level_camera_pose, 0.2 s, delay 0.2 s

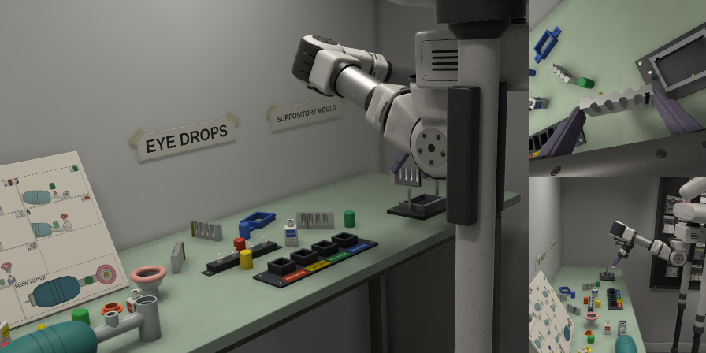R 318 353 1463, -49 81 32, 81 29 50, 89. Base. Camera 485, -2 23 97, 100 8 0
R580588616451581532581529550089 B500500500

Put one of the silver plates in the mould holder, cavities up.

R595590633449567554574503567078
